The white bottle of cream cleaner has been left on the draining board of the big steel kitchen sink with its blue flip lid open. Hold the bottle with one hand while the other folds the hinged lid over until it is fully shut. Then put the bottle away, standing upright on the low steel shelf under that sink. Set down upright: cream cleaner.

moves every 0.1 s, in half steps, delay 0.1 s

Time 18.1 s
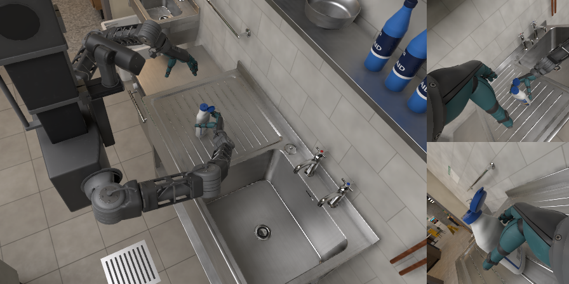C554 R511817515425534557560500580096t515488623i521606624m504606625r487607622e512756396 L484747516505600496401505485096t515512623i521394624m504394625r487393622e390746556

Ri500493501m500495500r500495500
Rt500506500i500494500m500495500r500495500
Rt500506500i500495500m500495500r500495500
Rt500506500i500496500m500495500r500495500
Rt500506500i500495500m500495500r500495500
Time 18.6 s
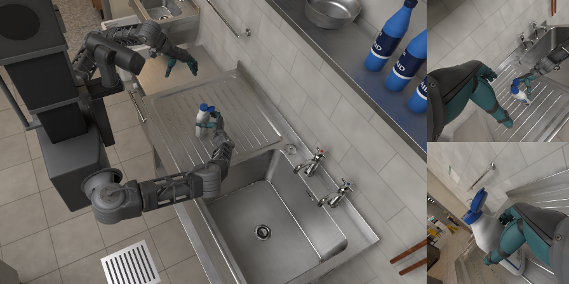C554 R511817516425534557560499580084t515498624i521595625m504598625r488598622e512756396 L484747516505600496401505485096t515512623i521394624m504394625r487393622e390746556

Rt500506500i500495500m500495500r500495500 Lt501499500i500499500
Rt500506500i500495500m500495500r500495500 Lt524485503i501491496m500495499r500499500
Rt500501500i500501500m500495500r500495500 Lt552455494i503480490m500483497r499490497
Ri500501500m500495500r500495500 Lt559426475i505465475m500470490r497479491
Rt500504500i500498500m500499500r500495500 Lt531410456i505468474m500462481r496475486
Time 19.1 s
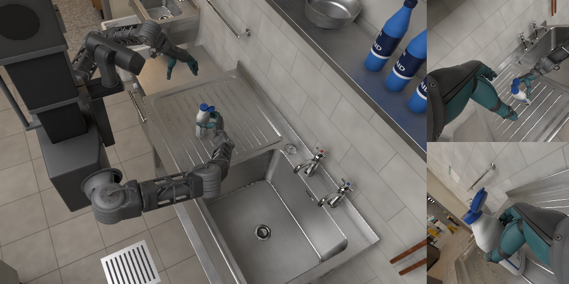C554 R511817516425534557560499580076t515501624i521593625m504592625r488590622e512756396 L484747516505600497401505485090t552488624i523383619m504383624r487388620e390746556

Rt500508501i500496500 Lt495424457i503481482m500471481r496474481
Lm500485488
Rr500499500 Lt484482490i500497497m501497496r499494495
Lt493499502i496512511m500513510r500504504
Lt494514510i491545526m499554521r502536519
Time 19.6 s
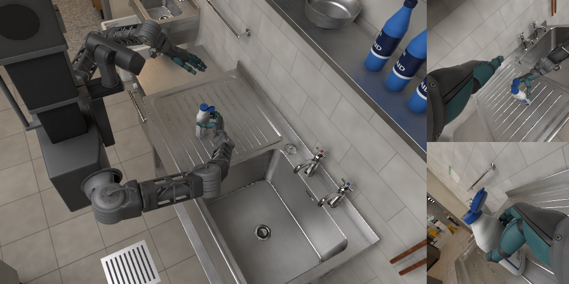C554 R511817516425534557560499580075t515502624i521592625m504592625r488587622e512756396 L484747516506600496401505485030t561400577i526360601m504350605r483359602e390746556

Lt486529512i490577526m500594498r505581507
Rt500506500 Lt475541506i495576513m502590466r506591473
Lt468543495i499547501m503554450r505564448
Lt477530494i501518497m502516466r503524456
Lt488515495
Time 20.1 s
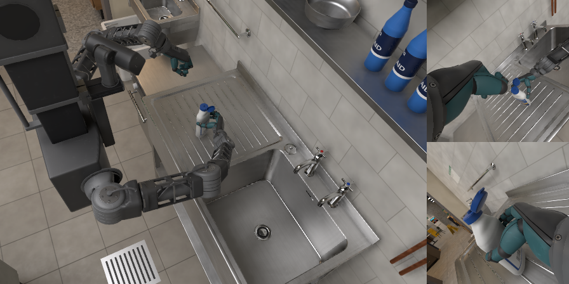C554 R511817516425534557560499580075t515502624i521592625m504592625r488587622e512756396 L484747516505600496401505485000t531445585i516446626m506456581r489459578e390746556

Lt494505496i501504499r500500494
Li501504499m500500499
Rt500519500i500490501m500495500r500498500 L503500494t497502499
Rt502535496i500481500m500490499r500496500 L510504481499506498500t499501499
Rt503545493i499475499m500487499r500494500 L519508464499514498500t499501499
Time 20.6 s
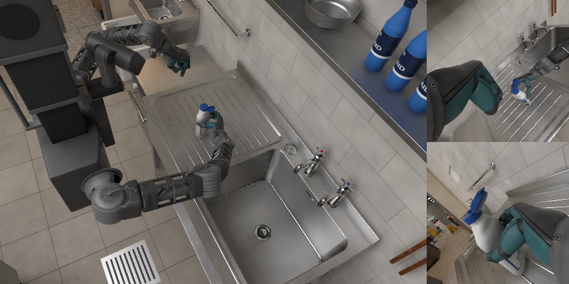C554 R511817516425534557560499580074t515502624i521592625m504592625r488587622e512756396 L484747516505600496401505485000t522455581i517451625m506456575r490460566e391746556

L529514448498522496500
R502494499t502543492i499474498m500487498r500494500 L538518432498528496500e544510492
R506478494r500494500 L544522422497532495500
R508460485499500503500 L547520415496534493500
R510440467t505543492 L548522412496534493500
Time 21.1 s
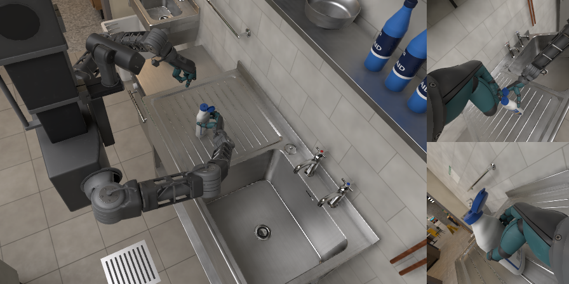C554 R512815515425535557560500580072t513504624i520591625m503591625r487587622e513753394 L493752499507599493401508507000t521456580i517452625m506456575r490460566e403750553

R502440444 L546522413496534493500
R488460420 L545524414496534493500
R474484402500500500500 L544524413496534493500
R467496397500502500500 L543526411496534493500
R468496399 L541524412496534493500
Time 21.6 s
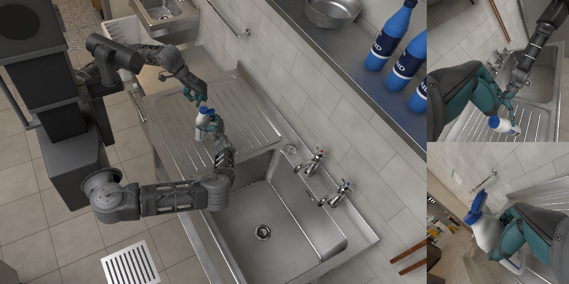C554 R509807497425534557561500579072t513504624i520591625m503591625r487587622e519746371 L504757477510599488408514536000t521456580i517452625m506456575r490460566e419756545

R468498399 L540526415495534491500
R469498401501500502500 L540526415495534491500e552520462
R471498404 L539530413495534491500e552520458
R474498414500502500500t506543492m501487499 L537532416496532493500e546522459
R477496428 L530544429494526494500
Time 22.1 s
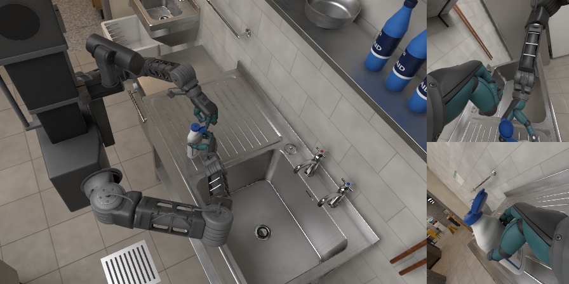C554 R501806472426534558562501578072t513504624i520591625m503591625r487587622e517747345 L513764454512597481423521560000t521456580i517452625m506456575r490460566e433762535

R480498443 L521554450497520495500
R485498456 L507558476498512496500
R491498471 L500552496
L497544504
R499498498 L497530504
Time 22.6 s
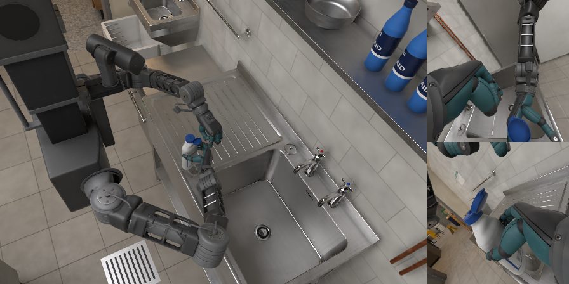C554 R497806461427534559563500578072t514504625i520591625m503591625r487587622e514747336 L516775445512597477432525569000t521456580i517452625m506456575r490460566e434768531

L499516503
hold
hold
hold
hold
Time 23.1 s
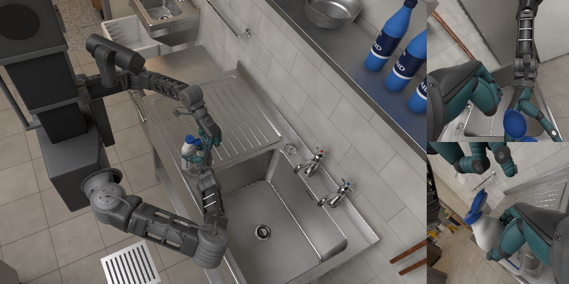C554 R497806460427534559563500578072t514504625i520591625m503591625r487587622e514746336 L516780446512597477432525569000t521456580i517452625m506456575r490460566e432770532

L487504509
L475508521
L463510529
L463504529
L466494525
L471484522
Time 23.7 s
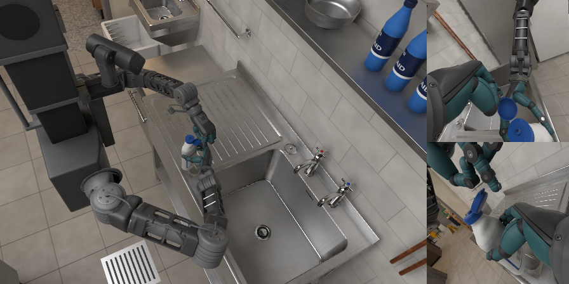C554 R497806460427534559563500578072t514504625i520591625m503591625r487587622e514746336 L509781451513597477432525569000t521456580i517452625m506456575r490460566e424771537

L473480522
R502496499 L473480522
R502496499501500502500 L469484523i500503499
L468490524
L469496526i500503499
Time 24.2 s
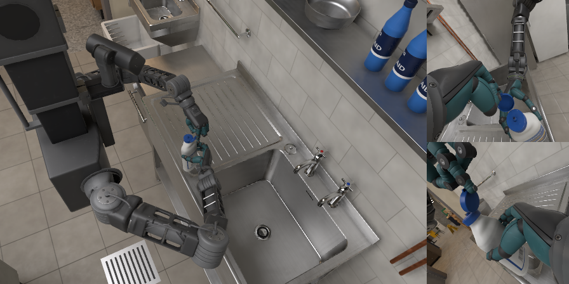C554 R497806460427534559563501578072t514504625i520591625m503591625r487586622e514746336 L502776457512597477432525569000t521456580i517451625m506456575r490460566e417770542

L470502525i500501500
L473508522
L477514517i500499500
L484520513
L492522507
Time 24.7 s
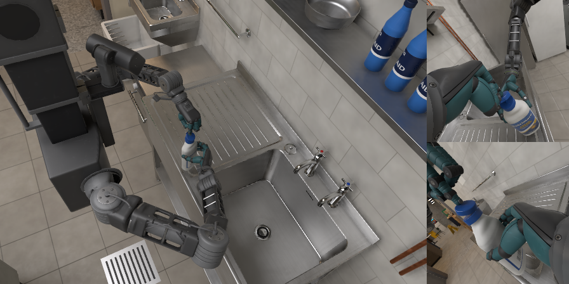C554 R497806460426534559563501578072t514504625i520591625m503591625r487586622e514746336 L495778462512597477432525569000t521456580i518454624m506456575r490460566e409770546

L497522504i500498501
L500518500i500498501
Rt507543491 L500512500
Li499498501
L501506502
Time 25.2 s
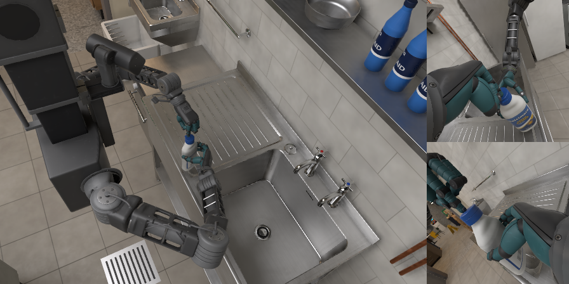C554 R497807460427534559563501578072t513504624i520591625m503591625r487587622e514747336 L494782463513597477432525569000t521456580i518454624m506456575r490460566e407772546

Li499497501
hold
L500502500
L500492500i499497501
L502478499
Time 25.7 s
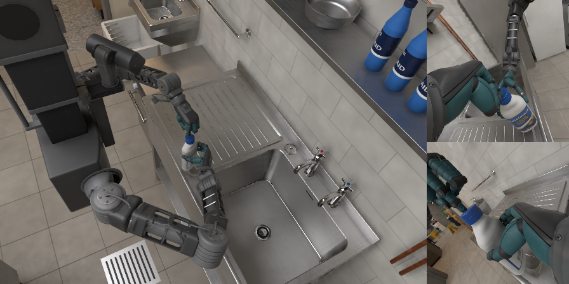C554 R497807460426534559563501578072t513504624i520591625m503591625r487587622e514747336 L494781463512597477432525569000t521456580i517452624m506456575r490460566e408771546

L500464496e514480504
R493500492 L495466482499500498500i500501500
R478500480500502500500 L483480464499502498500
R455500463 L475500445
R434498445500504500500 L471512438497502499500
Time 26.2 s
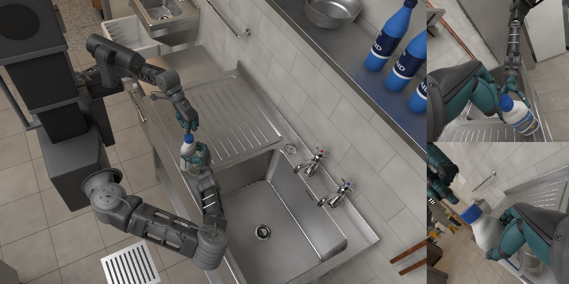C554 R494806458427534559563500578072t516504624i520591625m503591626r487586622e512748331 L492775458513596477433526569000t521456580i517452625m506456575r490460566e411769545

R419502435500504500500 L472524440
R410508431500504500500t503543492r501494499 L471530443499502498500
R414528433502504499500 L473536446498502496500
R422552440e440550444 L474538448
R438580454501502502500e457550471 L475544450497502499500
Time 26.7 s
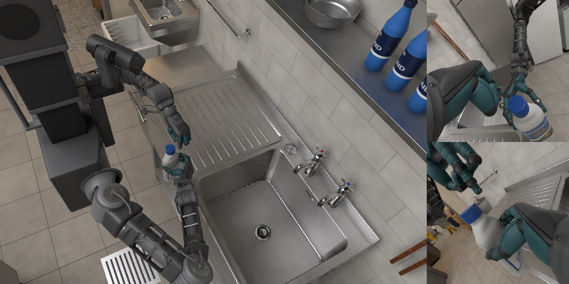C554 R474810442430534562566500575072t516504624i520591625m503591626r487586621e497760311 L485782444514596475434528570000t521456580i517452625m506456575r490460566e413775542

R459596470501502502500e478550498 L476544452
R474610482e491554516 L478544455499502498500
R481614485e499552528 L481542460
R483612489500500500500e499554532 L483538464499502498500
R487610489e498554533 L485536467
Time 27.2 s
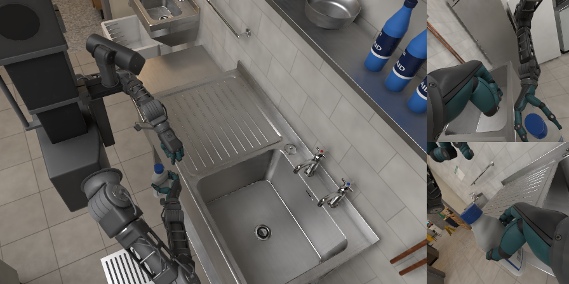C554 R464836436430533563567499574072t515504624i520591625m503591626r487586621e494773315 L479792432515595474435529570000t521456580i517452625m506456575r490460566e414783537

R487598489e495550532 L485530472499500498500
R488584491e493542529 L488524477499500498500
R492566493e493534524 L489520481
R495550496e494526519 L494516485
R498530496499502498500e497516511 L497512490
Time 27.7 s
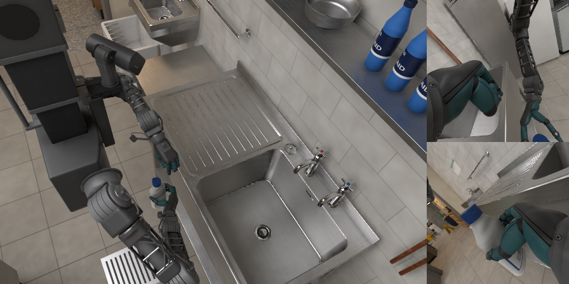C554 R461858434430533563567500574072t515504624i520591625m503591626r487586621e493784322 L476799426515595473436531570000t521456580i517452625m506456575r490460566e413787534

hold
hold
hold
hold
Rt503543492
